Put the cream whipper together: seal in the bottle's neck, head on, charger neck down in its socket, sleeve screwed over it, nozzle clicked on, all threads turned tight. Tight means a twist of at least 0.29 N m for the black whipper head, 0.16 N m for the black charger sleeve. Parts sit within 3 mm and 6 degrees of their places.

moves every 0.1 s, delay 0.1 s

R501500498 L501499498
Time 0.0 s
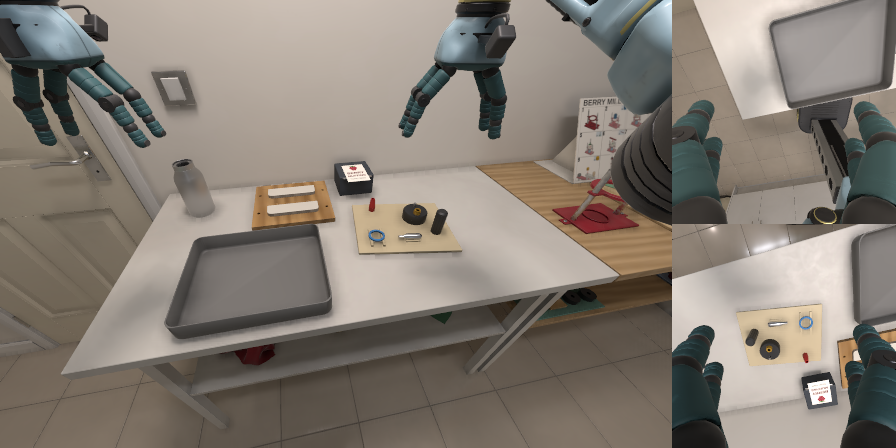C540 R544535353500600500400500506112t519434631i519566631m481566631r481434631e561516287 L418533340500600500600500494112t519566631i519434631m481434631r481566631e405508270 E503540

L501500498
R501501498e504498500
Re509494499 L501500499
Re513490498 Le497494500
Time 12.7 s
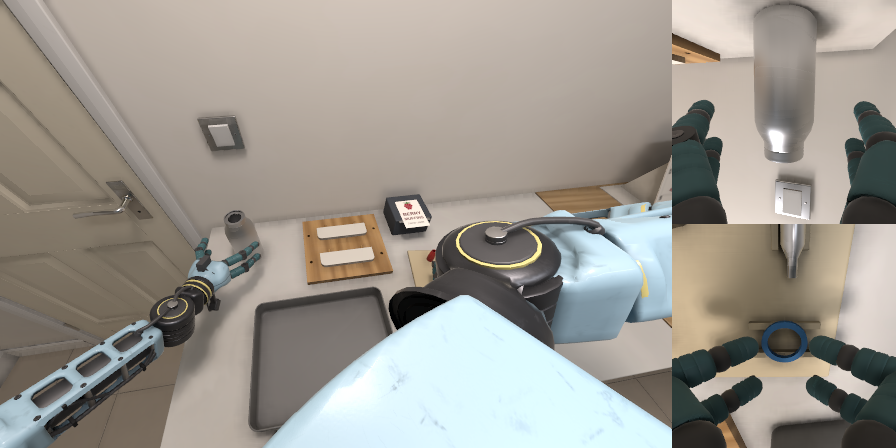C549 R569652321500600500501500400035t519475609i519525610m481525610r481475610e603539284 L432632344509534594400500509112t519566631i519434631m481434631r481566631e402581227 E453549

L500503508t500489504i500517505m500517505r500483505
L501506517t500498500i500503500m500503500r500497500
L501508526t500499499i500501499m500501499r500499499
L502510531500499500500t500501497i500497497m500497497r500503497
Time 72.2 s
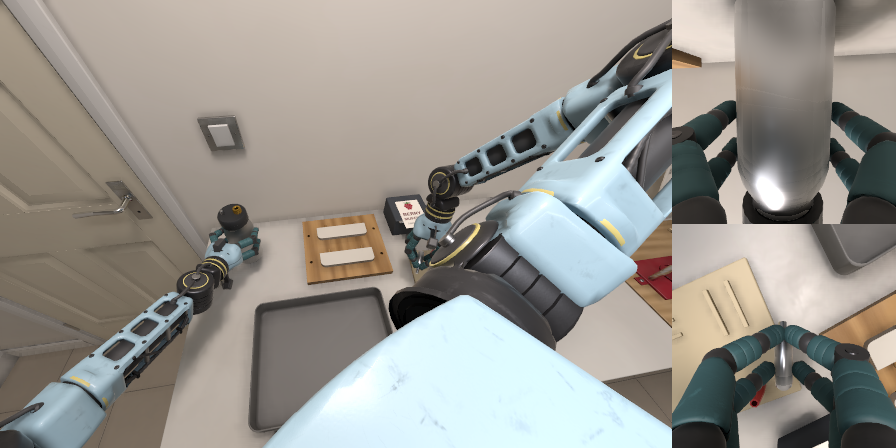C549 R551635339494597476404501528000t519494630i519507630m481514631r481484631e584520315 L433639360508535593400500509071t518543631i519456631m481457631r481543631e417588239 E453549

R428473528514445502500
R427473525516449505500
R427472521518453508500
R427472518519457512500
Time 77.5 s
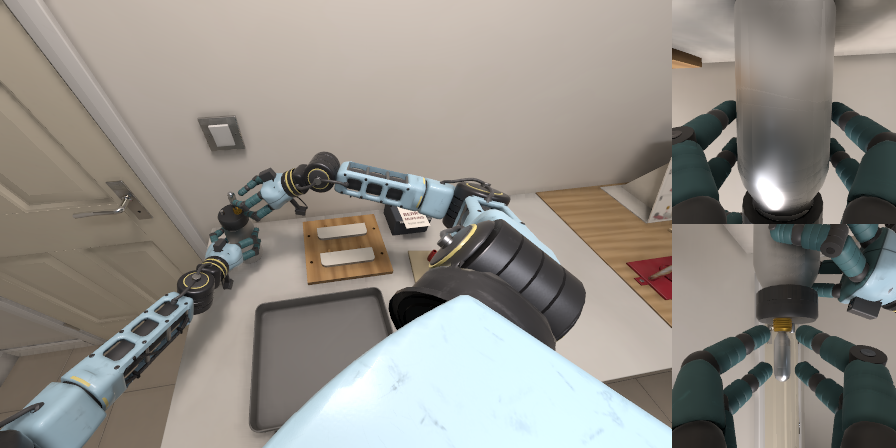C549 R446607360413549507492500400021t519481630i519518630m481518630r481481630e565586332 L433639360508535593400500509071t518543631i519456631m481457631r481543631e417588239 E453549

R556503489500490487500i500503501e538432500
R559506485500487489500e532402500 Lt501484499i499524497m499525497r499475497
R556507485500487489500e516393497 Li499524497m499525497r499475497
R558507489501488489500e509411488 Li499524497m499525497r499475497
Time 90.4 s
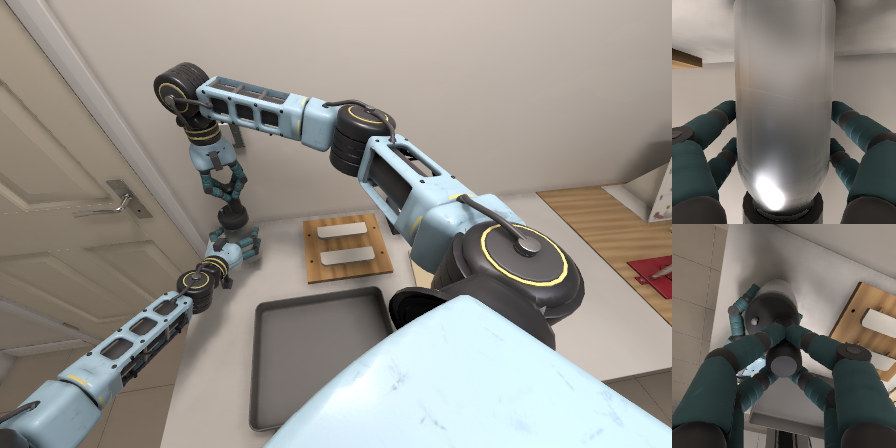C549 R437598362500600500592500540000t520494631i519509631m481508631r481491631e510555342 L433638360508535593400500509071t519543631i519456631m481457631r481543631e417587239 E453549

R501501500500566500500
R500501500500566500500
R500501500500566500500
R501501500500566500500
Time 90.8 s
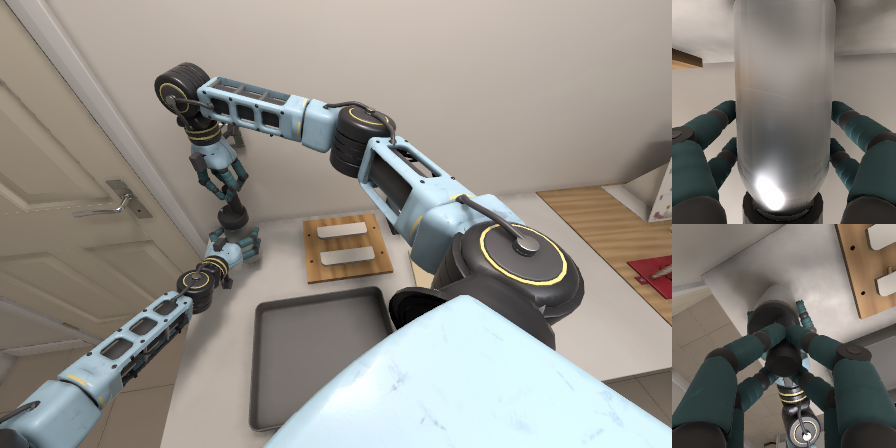C549 R437598362500600500592500461000t520494631i519509631m481508631r481491631e510556342 L433638360508535593400500509071t519543631i519456631m481457631r481543631e417587239 E453549

R501501500500566500500
R501501500500567500500
R500501500500567500500
R500501500500566500500
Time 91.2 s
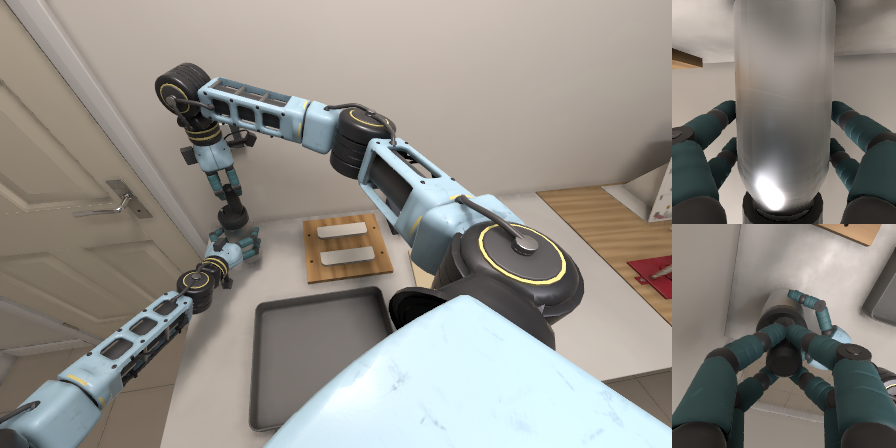C549 R437599362499600500536500407000t520494631i519509631m481508631r481491631e510557343 L433638360508535593400500509071t519543631i519456631m481457631r481543631e417587239 E453549

R500501500499566500500
R501501500499566500500
R501501500500566500500
R500501500500566500500e496506498
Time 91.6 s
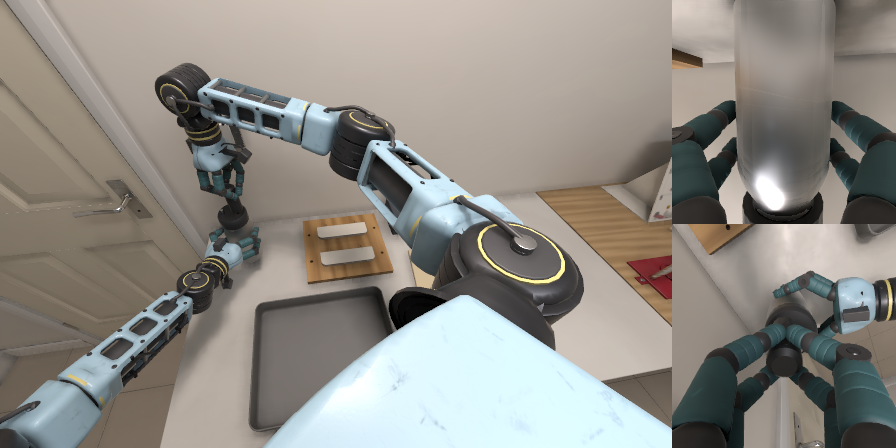C549 R437599362499600500457500410000t520494631i519509631m481508631r481492631e510558342 L433638360508535593400500509071t519543631i519456631m481457631r481543631e417587239 E453549

R500501500500566500500
R500501500500566500500
R501501499500562500500
R500501499500544500500
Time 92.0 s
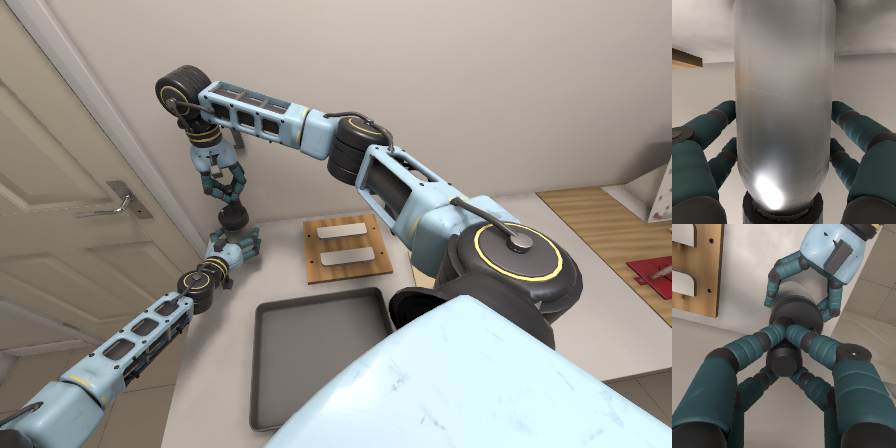C549 R437599362500600500405500468000t520494631i519509631m481508631r481492631e510560342 L433639360508535593400500509071t519543631i519456631m481457631r481543631e417588239 E453549

hold
R500500500500507500500
hold
hold
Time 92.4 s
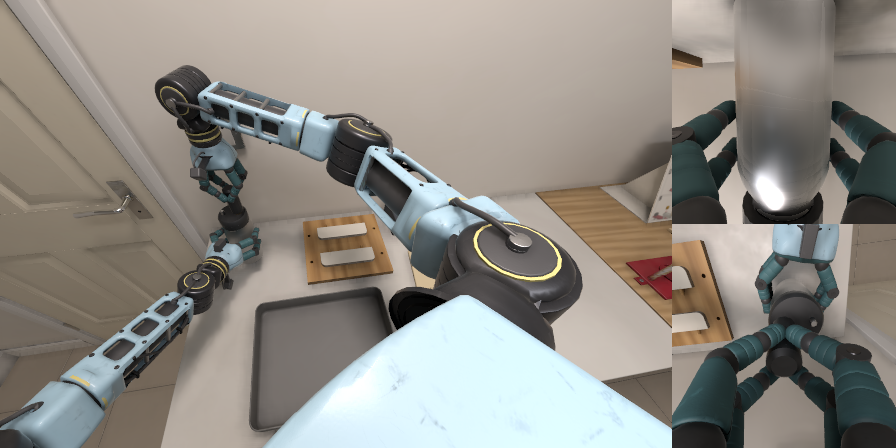C549 R437599362500600500400500496000t520494631i519509631m481508631r481491631e509561342 L433639360508535593400500509071t519543631i519456631m481457631r481543631e417588239 E453549

Rm500492497
R500500499500499500500t499501498i500496498m500496498r500503498
R500500499500497500500t499493500i500504500m500504500r500496500
R500500499500493500500t499489500i500509500m500510500r500491500
R500500499500476500500t499489500i500510500m500510500r500491500
R501499499500456500500t499491500i500508500m500510500r500492500
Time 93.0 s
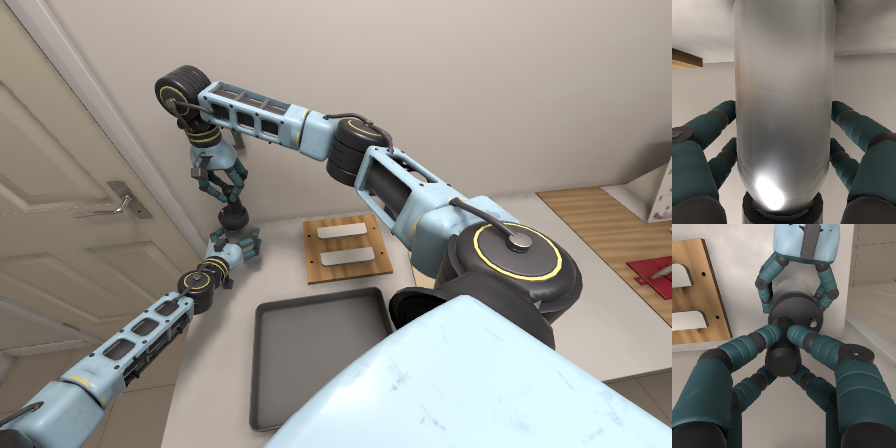C549 R437599361500600500400500493008t519488631i519512631m481511631r481488631e509560342 L433639360508535593400500509071t519543631i519456631m481457631r481543631e417588239 E453549

R501499499500442500500t500496500i500503500m500504500r500496500
R500498498500437500500t500499500m500501500r500499500
R500499498500437500500t500501500
R500499498500437500500
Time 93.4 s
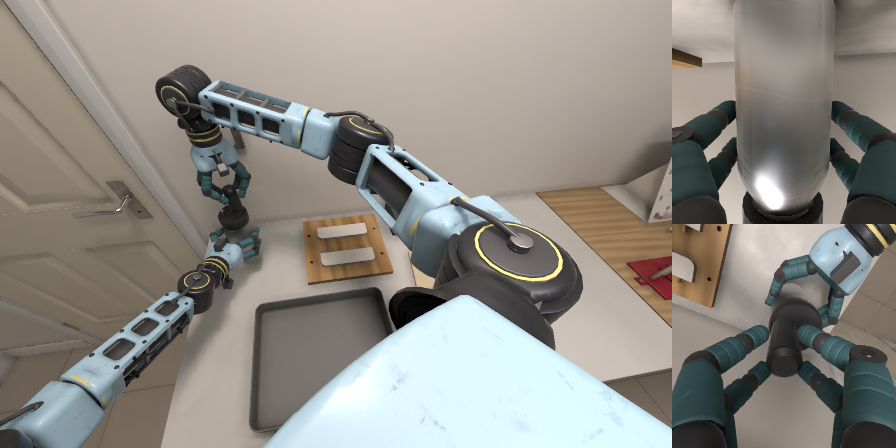C549 R437599361500600500422500437023t519480631i519519631m481519631r481481631e510559342 L433639360508535593400500509071t519543631i519456631m481457631r481543631e417588239 E453549

R500499499500437500500
R500499499500436500500
R500499499500436500500
R500499498500436500500
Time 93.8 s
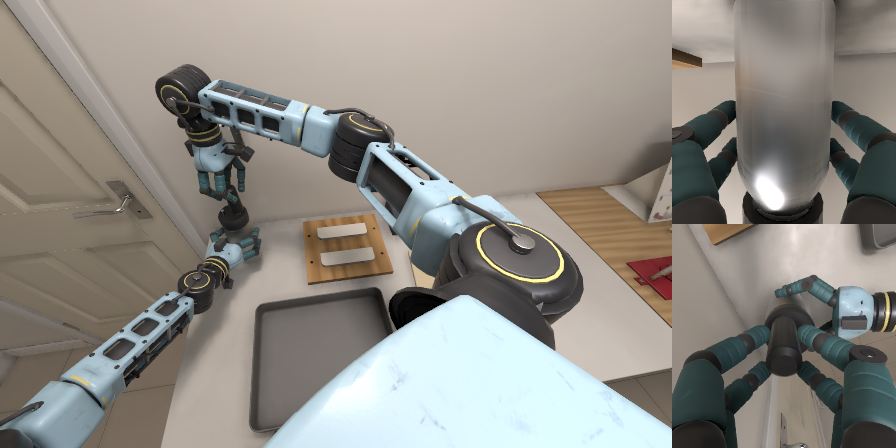C549 R437599361500600499488499401022t518481631i519519631m481519631r481481631e510558342 L433639360508535593400500509071t519543631i519456631m481457631r481543631e417588239 E453549

R500499498501436500500
R500499498501436500500
R500499498500437500500
R500499498500437500500
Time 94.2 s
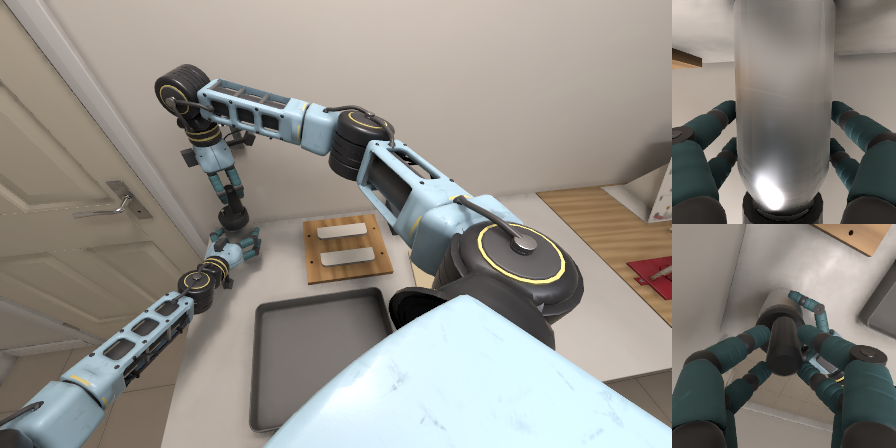C549 R437599361500600500561500421022t518481631i519519631m481519631r481481631e510557342 L433639360508535593400500509071t519543631i519456631m481457631r481543631e417588239 E453549

R500500498500436500500
R501500499500436500500
R501499499500436500500
R501499499500437500500
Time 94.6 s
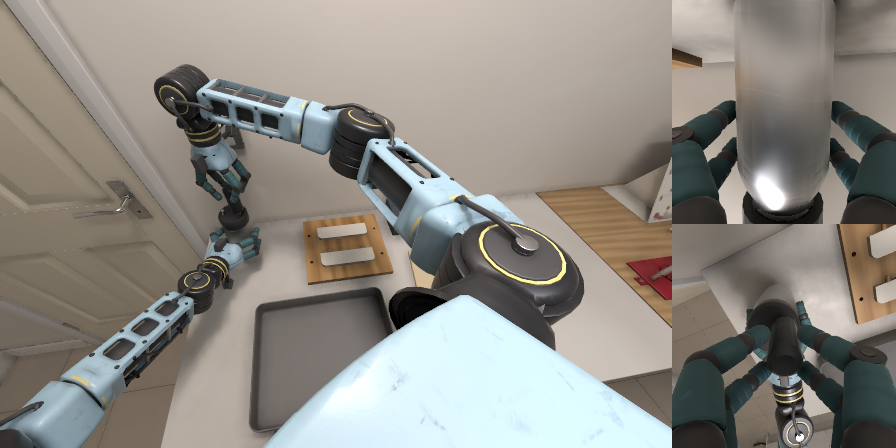C549 R437599361500600500599500487022t518481631i519519631m481519631r481481631e510557342 L433639360508535593400500509071t519543631i519456631m481457631r481543631e417588239 E453549

R500499498500437500500
R500500498500436500500
R500499498500436500500
R500499498500436500500
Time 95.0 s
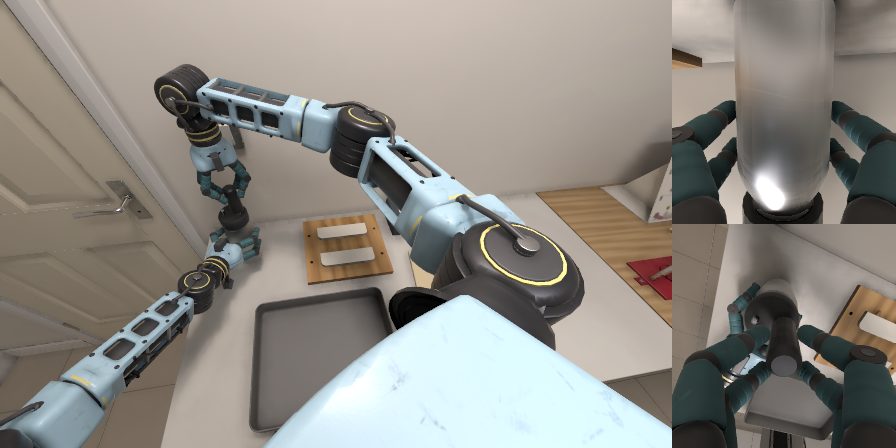C549 R437599361501600500580500560021t518481631i519519631m481519631r481481631e510556342 L433639360508535593400500509071t519543631i519456631m481457631r481543631e417588239 E453549

R500499498500436500500
R500499498500436500500
R500499499500437500500
R500500499500437500500
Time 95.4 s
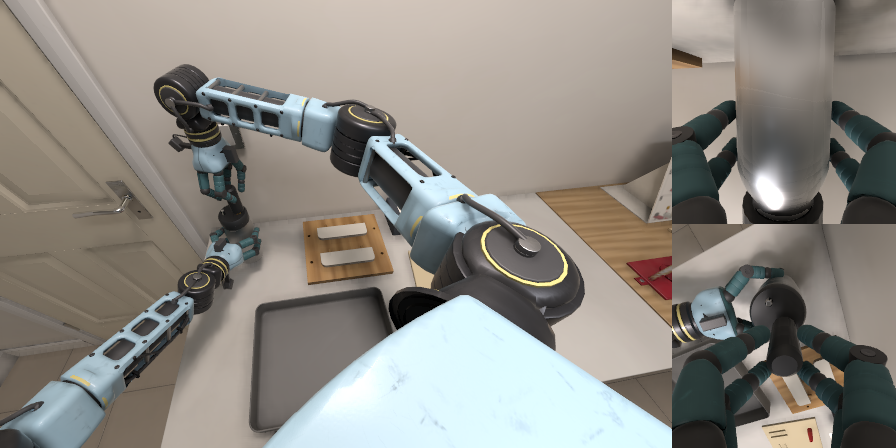C549 R437599361501600500515500599021t518481631i519519631m481519631r481481631e510555342 L433639360508535593400500509071t519543631i519456631m481457631r481543631e418588239 E453549

R500500499500437500500
R500500498500436500500
R500499498500436500500
R501499498500440500500
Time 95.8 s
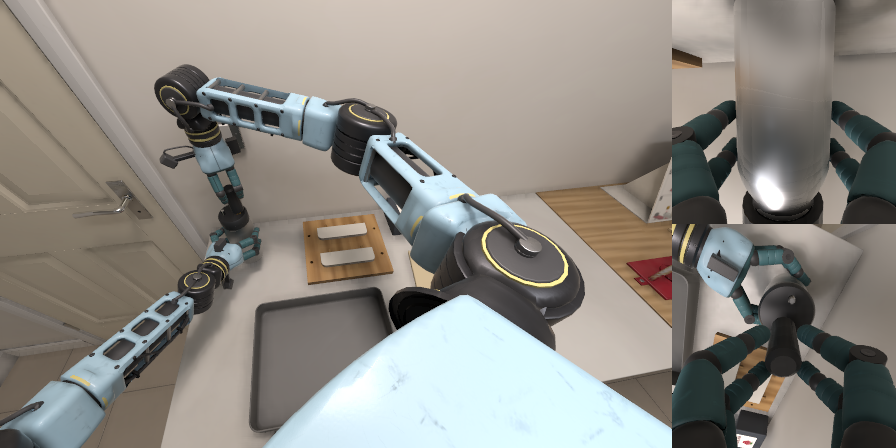C549 R437599361500600500442500581021t518481631i519519631m481519631r481481631e511555342 L433639360508535593400500509071t519543631i519456631m481457631r481543631e418588239 E453549

R501499498500458500500
R500499498500478500500
hold
hold
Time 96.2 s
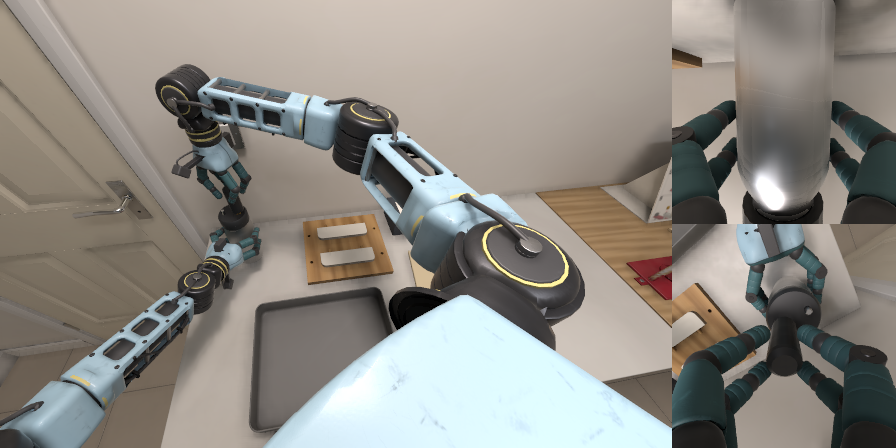C549 R437599361500600500407500537021t518481631i519519631m481519631r481481631e511554342 L433639360508535593400500509071t519543631i519456631m481457631r481543631e417588239 E453549

hold
R500500499500501500500t500505500i500496500m500496500r500504500
hold
R500500499500502500500t500505500i500496500m500496500r500504500
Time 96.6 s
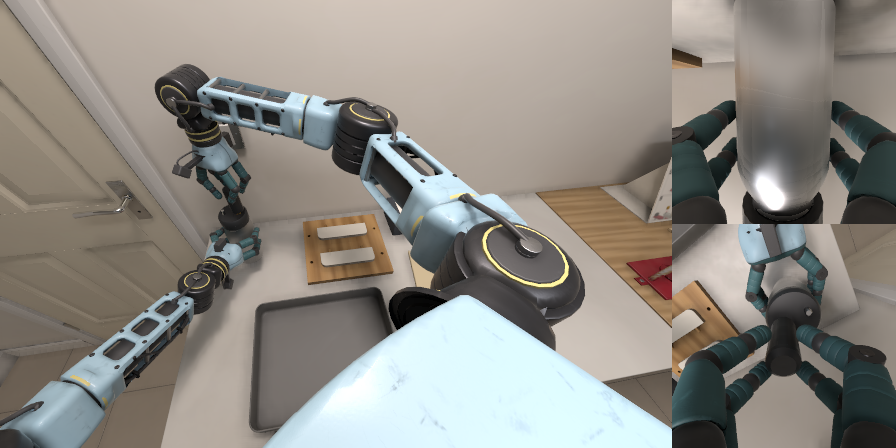C549 R437599361500600500407500537017t518484631i519517631m481517631r481483631e511554342 L433639360508535593400500509071t519543631i519456631m481457631r481543631e418588239 E453549

R501500498t500505500i500496500m500496500r500504500
R501500498500502500500t500505500i500496500m500496500r500504500
Rt500499500i500496500m500496500r500504500
R500500499500502500500t500498500i500496500m500496500r500504500
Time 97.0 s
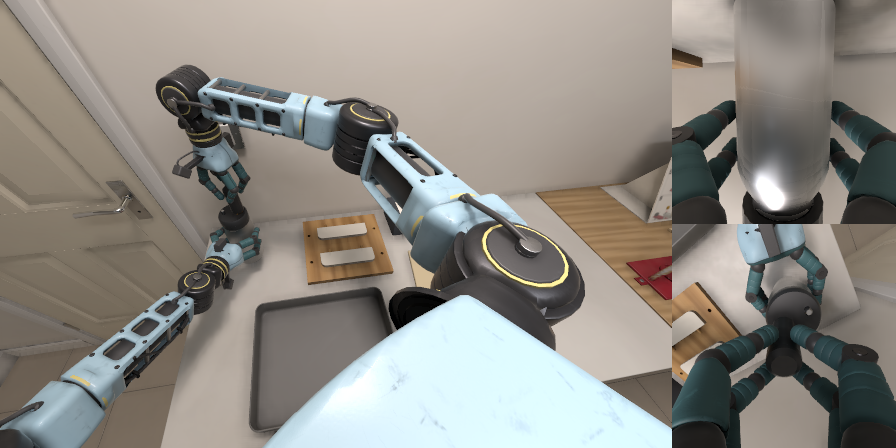C549 R437599361500600500408500538008t518488631i519513631m481513631r481487631e511554342 L433639360508535593400500509071t519543631i519456631m481457631r481543631e417588239 E453549

R499500499500505500500i500498500m500495500r500504500
R500501499500523500500t500502500m500499500r500501500
R500501498500542500500t500506498i500495498m500496498r500505498
R501501498500557500500t500507497i500492496m500492496r500508496
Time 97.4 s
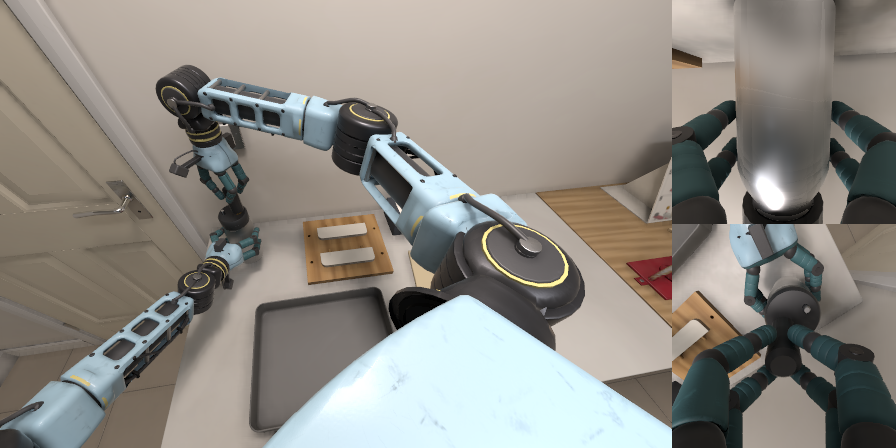C549 R437600361500600500415500552007t518487631i519511631m481510631r481489631e511555342 L433639360508535593400500509071t519543631i519456631m481457631r481543631e418588239 E453549

R500500498500562500500t500506497i500492496r500508496
R500499498500564500500
R500499498500564500500t500504499m500492497
R500499498500564500500
